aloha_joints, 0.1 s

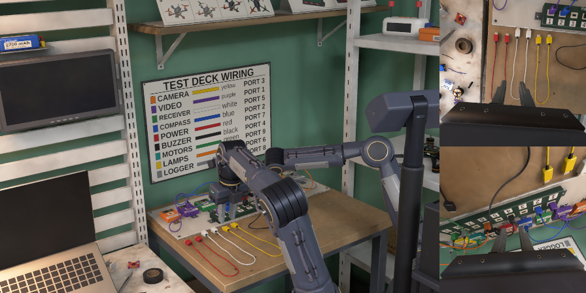R joints -31 39 12 73 -60 57 -107, 612 29 89, 68 -3 -73, 19 97 14, 26. L joints -30 3 -18 87 -21 82 12, 428 246 130, 21 0 -98, 0 -100 0, 27. Torso joints 275. Base. Camera -767 988 821, 81 -49 -32, -53 -84 -5
[-0.529, 0.051, -0.309, 1.522, -0.372, 1.438, 0.208, 0.25, -0.537, 0.680, 0.201, 1.267, -1.042, 1.001, -1.862, 0.24, 0.275, 0.000, 0.000, 0.000]

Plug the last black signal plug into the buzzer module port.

[-0.528, 0.051, -0.309, 1.522, -0.372, 1.437, 0.208, 0.25, -0.607, 0.662, 0.143, 1.206, -0.999, 1.083, -1.479, 0.24, 0.275, 0.000, 0.000, 0.000]
